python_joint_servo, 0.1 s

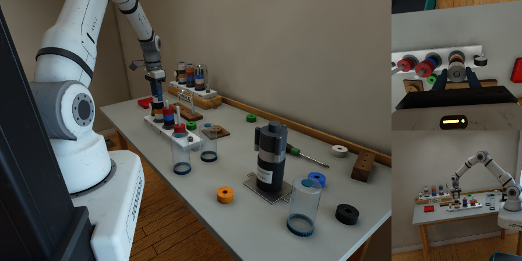R joints 13 41 92 0 48 47, 633 -131 139, 0 1 -100, 86 50 0, 45. Torso joints 537. Base. Camera -412 -258 465, 90 -3 -44, -6 -100 -6
arm.servo_j([0.227, 0.714, 1.601, 0.006, 0.832, 0.814])
arm.gripper.move(0.045)
torso.move(0.537)
base.move(0.000, 0.000, 0.000)

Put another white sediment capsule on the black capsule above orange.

arm.servo_j([0.228, 0.721, 1.605, 0.005, 0.818, 0.813])
arm.gripper.move(0.039)
